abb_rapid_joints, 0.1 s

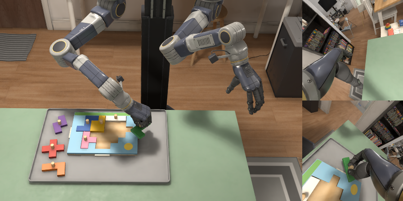R joints 37 70 -87 78 100 -66 -56, 477 -76 879, 1 0 -100, 1 100 0, 5, tips 15 34 125, 24 55 126, 6 54 126, -10 42 56, -22 41 51. L joints -29 83 49 79 -69 -92 -5, 573 271 1119, 0 -1 -100, -82 -57 0, 96, tips 15 12 123, 21 -106 124, 4 -106 125, -13 -107 122, -28 -104 102. Torso joints 556. Base. Camera 1437 -70 1990, -70 2 -71, 1 100 3
T_ROB_R: MoveAbsJ [37.3,70.1,-86.8,77.8,100.1,-66.3,-55.7], vmax, fine, tool0;
T_ROB_R: g_MoveTo 5.4;
T_ROB_R: Set_thumb [15.3,34.1,124.7];
T_ROB_R: Set_index [24.5,54.6,126.0];
T_ROB_R: Set_middle [6.3,54.4,125.6];
T_ROB_R: Set_ring [-9.7,42.0,56.4];
T_ROB_R: Set_little [-21.7,41.2,50.8];
T_ROB_L: MoveAbsJ [-29.0,82.9,49.3,78.7,-68.6,-91.9,-4.9], vmax, fine, tool0;
T_ROB_L: g_MoveTo 96.0;
T_ROB_L: Set_thumb [15.1,12.0,123.1];
T_ROB_L: Set_index [21.1,-105.7,124.2];
T_ROB_L: Set_middle [4.0,-106.2,125.3];
T_ROB_L: Set_ring [-12.5,-106.9,121.5];
T_ROB_L: Set_little [-28.1,-104.4,102.2];
Set_torso [556.0];
Set_base [0.0,0.0,0.0];

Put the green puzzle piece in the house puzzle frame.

T_ROB_R: MoveAbsJ [44.8,70.5,-90.6,85.8,92.1,-57.0,-36.1], vmax, fine, tool0;
T_ROB_R: g_MoveTo 0.0;
T_ROB_R: Set_thumb [16.3,44.6,121.7];
T_ROB_R: Set_index [22.7,49.1,124.1];
T_ROB_R: Set_middle [6.1,50.4,123.7];
T_ROB_R: Set_ring [-9.8,42.0,56.3];
T_ROB_R: Set_little [-21.2,40.7,51.0];
T_ROB_L: MoveAbsJ [-29.1,82.6,49.4,78.9,-68.5,-91.7,-4.9], vmax, fine, tool0;
Set_torso [557.6];
Set_base [-0.2,0.0,0.0];
